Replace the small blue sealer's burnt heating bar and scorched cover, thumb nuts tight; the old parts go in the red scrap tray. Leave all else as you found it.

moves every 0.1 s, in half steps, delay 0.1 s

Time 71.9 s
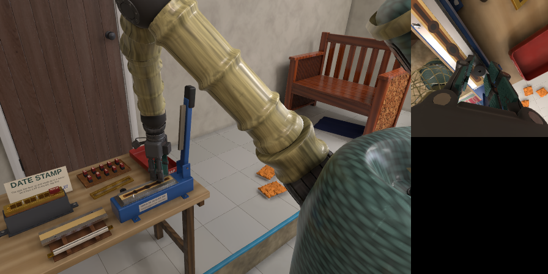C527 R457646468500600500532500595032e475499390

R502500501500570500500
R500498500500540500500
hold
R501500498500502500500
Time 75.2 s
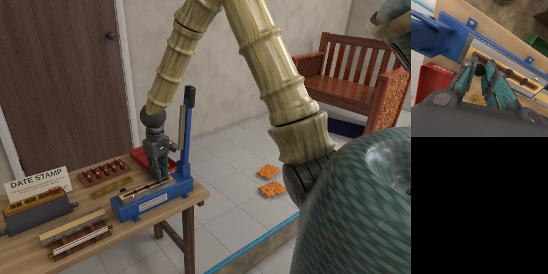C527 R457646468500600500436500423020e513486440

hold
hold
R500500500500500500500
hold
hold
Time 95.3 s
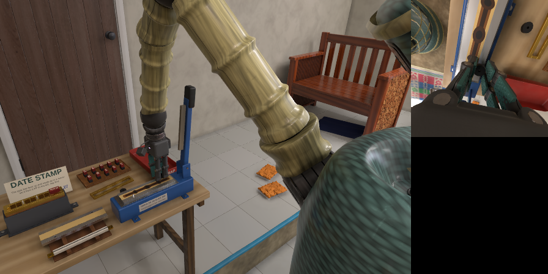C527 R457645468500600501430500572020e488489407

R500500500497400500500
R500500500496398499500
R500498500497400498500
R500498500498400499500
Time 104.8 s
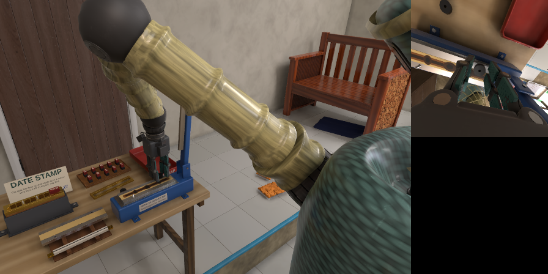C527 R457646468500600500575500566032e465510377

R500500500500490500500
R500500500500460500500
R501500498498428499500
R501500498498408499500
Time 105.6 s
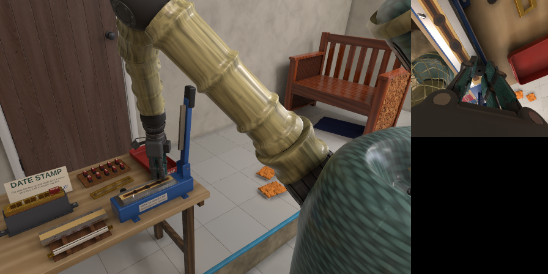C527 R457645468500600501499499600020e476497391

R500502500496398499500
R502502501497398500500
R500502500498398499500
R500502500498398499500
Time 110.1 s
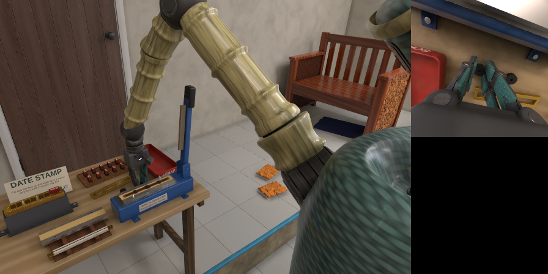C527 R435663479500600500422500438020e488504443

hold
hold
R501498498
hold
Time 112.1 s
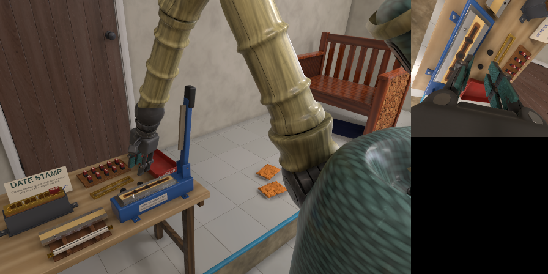C527 R444631457472595517426468560034e508477403

R517502456486530505500
R511502471493518503500
R505500486497508500500
hold
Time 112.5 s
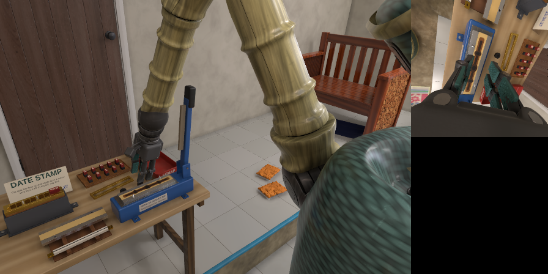C527 R447631448472595515442471576034e510475396

hold
R500500500
hold
hold
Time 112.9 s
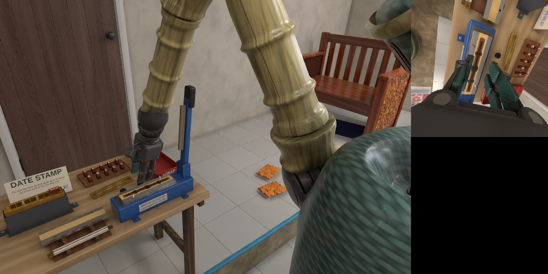C527 R447631448472595515442471576034e510475395

R496510502496500495535
R492524504493500490500
R486530505490500483500
R488530506488500476500
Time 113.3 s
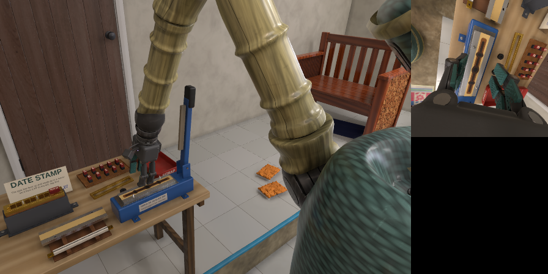C527 R446634449477597511441477577068e505477394

R489530505485500472500
R489532505487502473500
R491540506490502480500
R494548505494500488500
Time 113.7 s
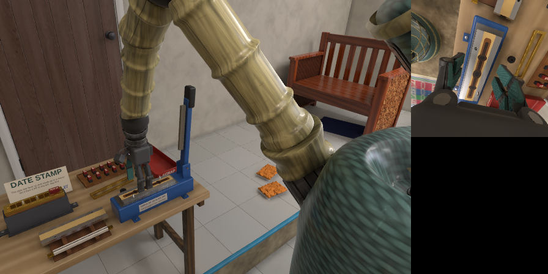C527 R443641450496600502439496579069e487489386

R498542503
R500528500
R501512498
hold
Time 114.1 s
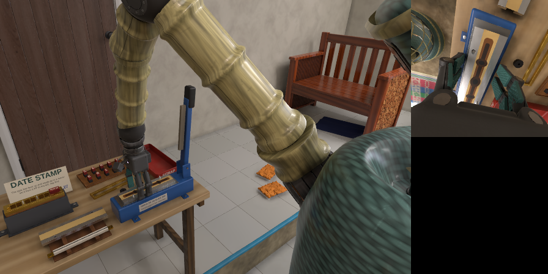C527 R443650450500600500438500579069e479495389

hold
R500500500500500500480
hold
hold
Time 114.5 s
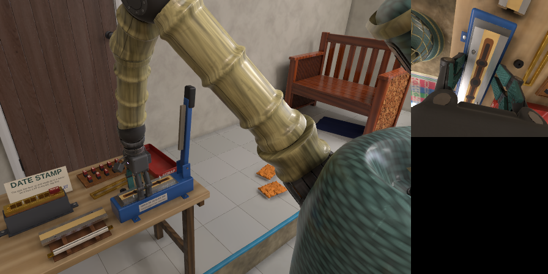C527 R443650451500600500438500579060e479495390

hold
hold
R498498499500500500492
hold
hold
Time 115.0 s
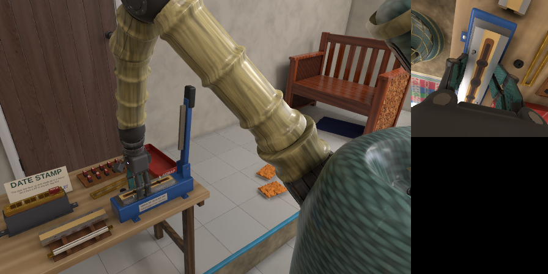C527 R443650450500600500438500579055e479495390

hold
R500480500
R500458500
R498434503504502505500
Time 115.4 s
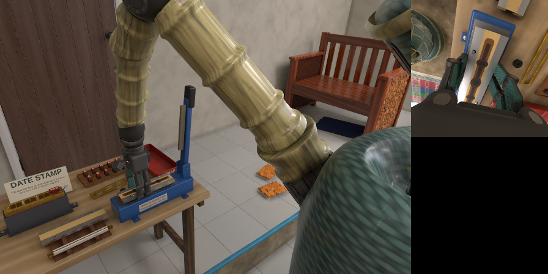C527 R442647450500600499438501578055e480495389

R495422511507502510500
R488432523512500518500
R481450540516502526500
R474470553515512531500
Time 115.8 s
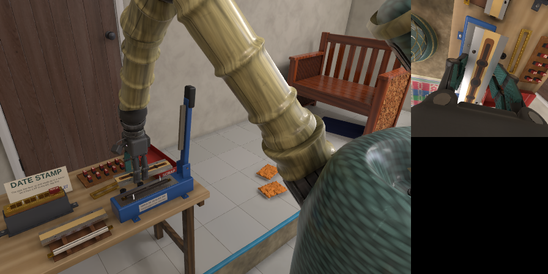C527 R440633454489599506439489579055e489487384

R470484562512526531500
R467496577506542526500
R466502589498554520500
R473508596491560516500
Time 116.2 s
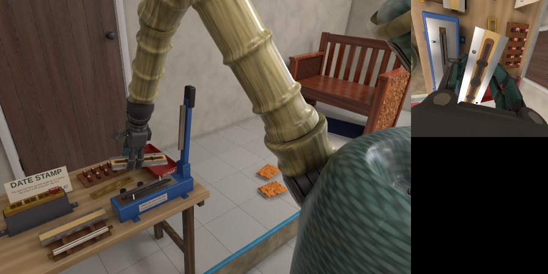C527 R434630469472595516464474589055e496483396

R483512599489566515500
R495514600488570513500
R503516598487570515500
R509520597487570515500
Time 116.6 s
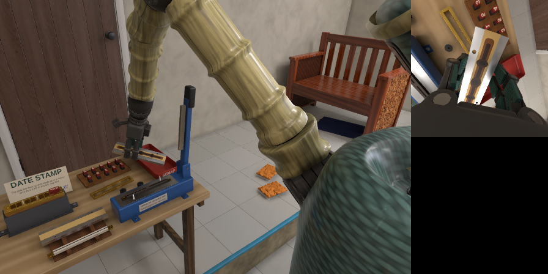C527 R430633491472594521513482598055e484492402

R515520599489568515500
R518520594489564515500
R518518587491556513500
R517516576495544511500
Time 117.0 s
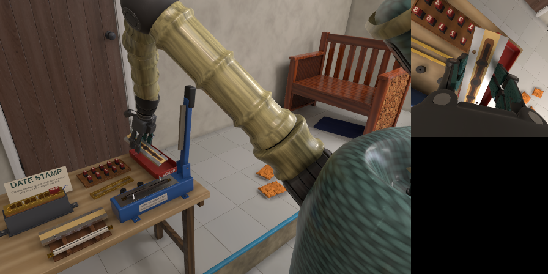C527 R433638512474593524559496581055e474503410

R514512562497532508500
R510508541499520504500
R507502527499512502500
R503500512499506502500
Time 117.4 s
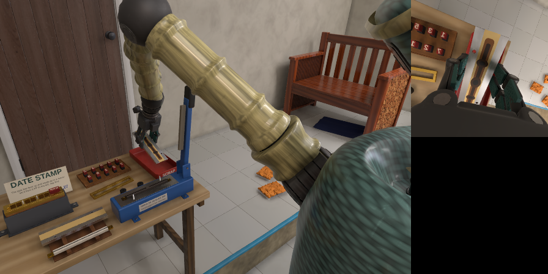C527 R435641524475593527575501566055e470510417

hold
hold
hold
hold
hold
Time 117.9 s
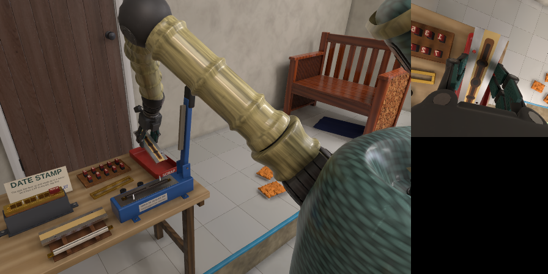C527 R436641525475593527576502565055e469511419

R503510500498500496500
R503522500493500493500
R501528498487500488500
R503530500480502483500
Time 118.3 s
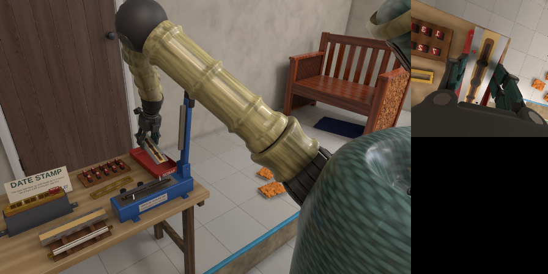C527 R436644525478595523576501565055e467514419

R503528500478502479500
R504530501476502478500
R506536499478500479500
R506544499480500483500
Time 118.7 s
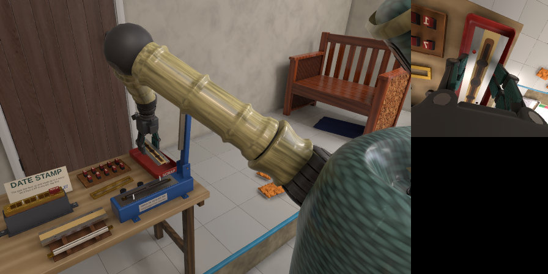C527 R436651525494600507577500564055e458527421

R503548500
R501548498497500498500
R501536498
R500524497
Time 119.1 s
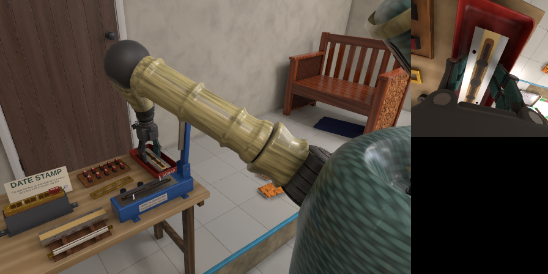C527 R437662525500600500577500564055e455537426

R501510498
R503502500
hold
hold
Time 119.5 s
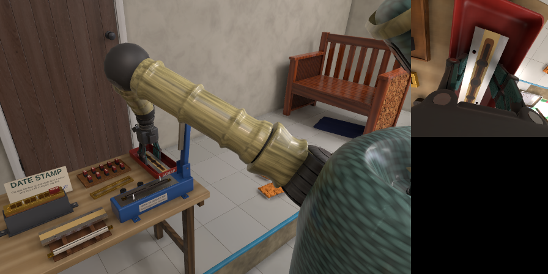C527 R437665525500600500577500564055e454539428

R501498498502500501510
hold
hold
hold
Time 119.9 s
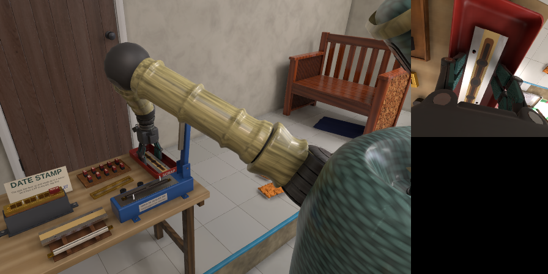C527 R437665525500600500577500564066e454539428

hold
hold
R500480500
R500458497
R499434494505492504500
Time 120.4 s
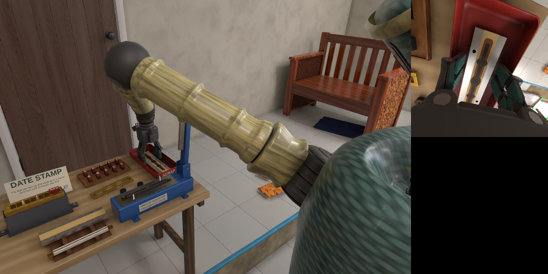C527 R437662526500600500577500564066e454538427

R498424489511484508500
R495428479518478516500
R495442469525476520500
R492454460529474521500e555406458
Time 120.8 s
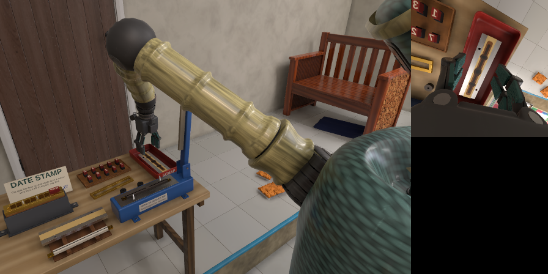C527 R436648522490599510568500573066e460524421

R490458449529470518500e567406469
R489462430523462509500e570412471
R486466413517454500500e562426468
R484474402513448492500e551440463
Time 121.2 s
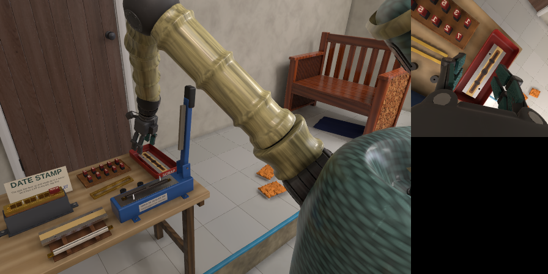C527 R434639510475594524548491587066e474504414

R487480399510444490500e544450460
R492484398508444489500e544456463
R499486398509444487500
R507486399509444487500
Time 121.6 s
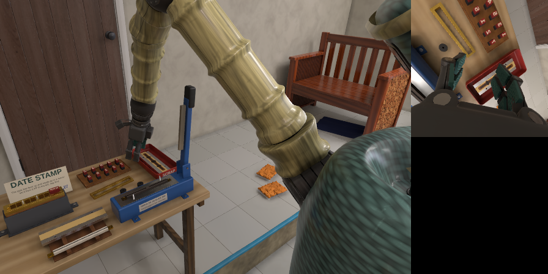C527 R432635488472593522508480598066e485492406

R515490397507446487500
R523496403502450484500
R530500411496454478500
R528504424489462470500
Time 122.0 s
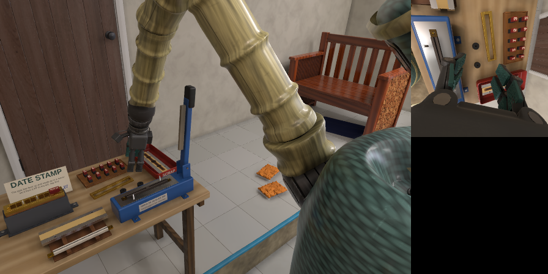C527 R436633467474595516468476592066e494484398

R525512434486470468500
R523528445483474468500
R522544452484476471500
R514556471490482480500
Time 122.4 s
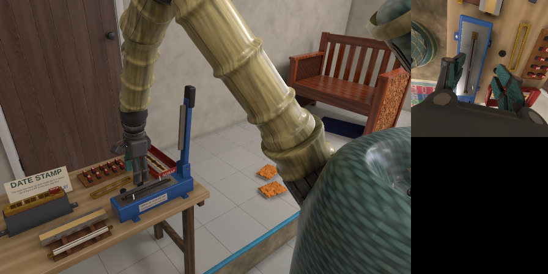C527 R441637453494600504444494582066e488488385

R505558489496490492500
R502546497
R502530501
R500514500
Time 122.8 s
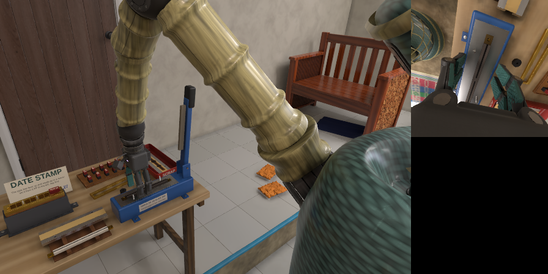C527 R443648450500600500438500578066e481494388

R500504497
hold
hold
hold
R501500498500500500460
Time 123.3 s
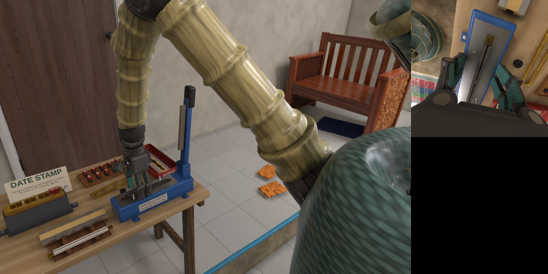C527 R443649450500600500438499578066e480494390

R501500498500502500460
R501498498500502500460
R501498498500500500463
hold
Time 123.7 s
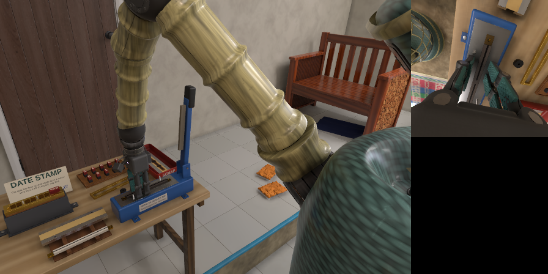C527 R443649450500600500439499579023e480494390

hold
hold
R501500498500500500494
hold
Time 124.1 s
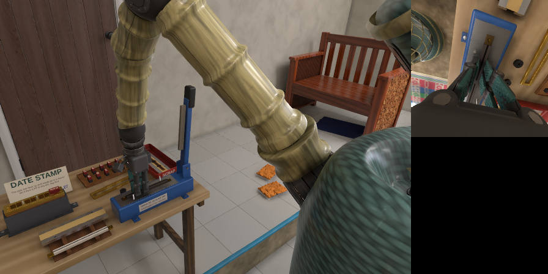C527 R443649450500600500438499579013e480494390

hold
R501480498
R500460500
R498434503502500504500
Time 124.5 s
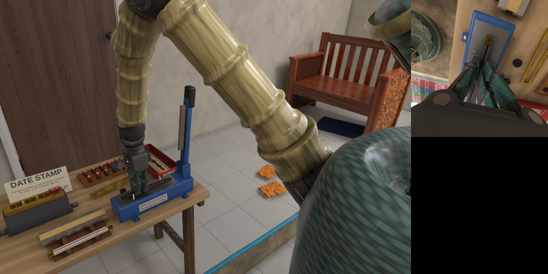C527 R443647450500600500438500579013e481494389

R495422511506500509500
R487432525512500518500
R480454542516502526500
R472474556517514532500
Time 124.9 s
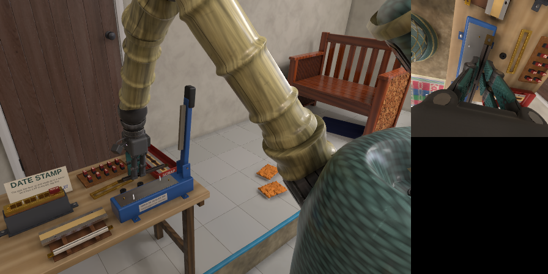C527 R441632454490599506439489578013e490486384

R468486565514528532500
R465494579506542526500
R466502589498552520500
R473508596491562516500
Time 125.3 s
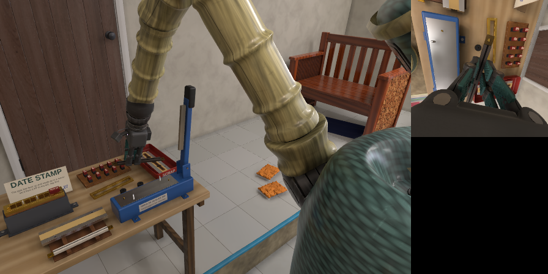C527 R434629469473595517464474589013e496483396

R482510600489566515500
R495510600487570515500
R503510601486572517500
R511512601487570515500
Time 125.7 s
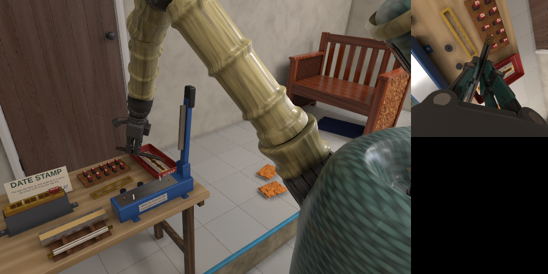C527 R430632491473594521514482597013e485491402

R516514601489568515500
R518514594489564515500
R520512588491556513500
R518510577495544511500
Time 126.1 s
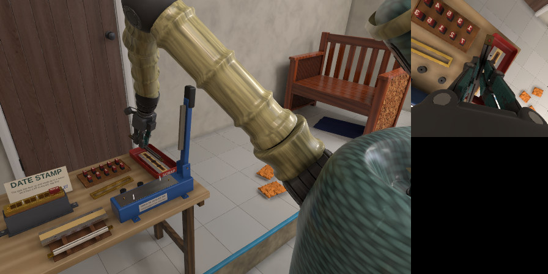C527 R433635512474593524560496580013e475502409

R513508561497532508500
R511506543499520504500
R506502526500512503500
R505500514
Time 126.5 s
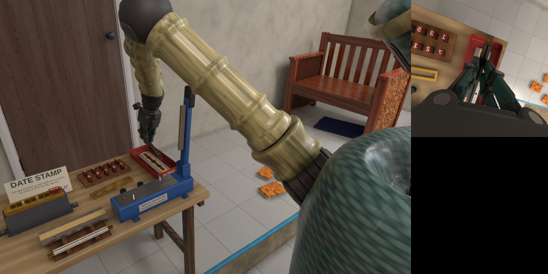C527 R436637525475593527575501566013e470509416

R502498504500502500500
hold
hold
hold
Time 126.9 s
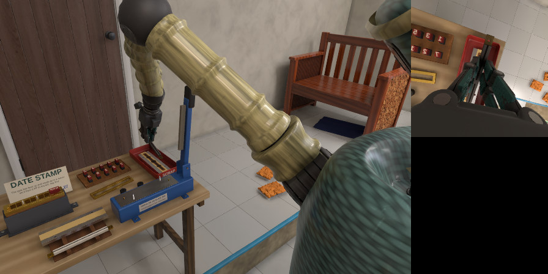C527 R436637526475593527577502564013e470510417

R501510498497500498500
R501522498492500494500
R501530498487500488500
R501530498481500482500
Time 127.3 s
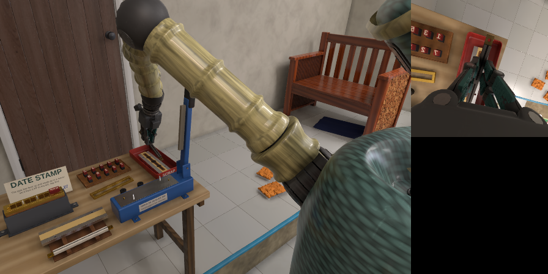C527 R436641526478595523577502564013e468512418

R501530498478500479500
R501532498476500478500
R503538500477500481500
R503544500480500483500
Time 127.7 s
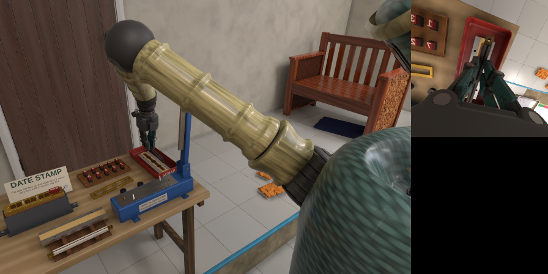C527 R436648526494600507577500564013e459525420

R504548498488500489500
R501548498
R502538497
R502524497
